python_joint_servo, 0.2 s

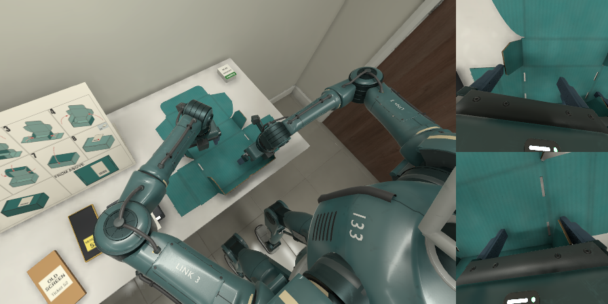R joints 73 28 -102 111 58 -77 87, 388 -68 17, 18 0 -98, 3 -100 0, 109. L joints 82 27 -96 87 84 -78 49, 495 100 78, 2 -3 -100, -21 -98 3, 110. Torso joints 423. Base. Camera 239 273 750, 25 -33 -91, -59 -80 13
right.servo_j([1.278, 0.493, -1.781, 1.940, 1.016, -1.340, 1.525])
right.gripper.move(0.109)
left.servo_j([1.439, 0.478, -1.682, 1.520, 1.463, -1.358, 0.850])
left.gripper.move(0.110)
torso.move(0.423)
base.move(0.000, 0.000, 0.000)

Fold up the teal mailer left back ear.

right.servo_j([1.268, 0.474, -1.796, 1.907, 1.015, -1.342, 1.510])
right.gripper.move(0.110)
left.servo_j([1.383, 0.429, -1.640, 1.464, 1.491, -1.290, 0.813])
